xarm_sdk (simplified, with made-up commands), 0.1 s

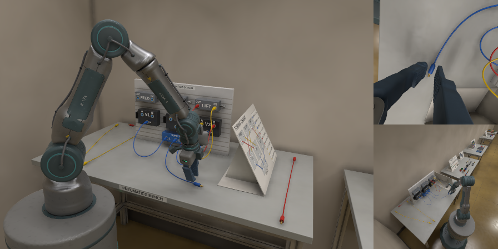R 387 -303 57, 32 2 -95, 95 5 32, 20. Base. Camera -523 -722 593, 85 43 -31, 46 -89 3
arm.set_servo_cartesian([387.3, -302.9, 57.0, 161.3, -0.3, 93.4])
arm.set_gripper_position(191)
base.move(0.0, 0.0, 0.0)

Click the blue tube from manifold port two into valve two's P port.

arm.set_servo_cartesian([390.0, -303.8, 49.7, 161.3, 0.1, 91.9])
base.move(0.0, 0.2, 0.0)
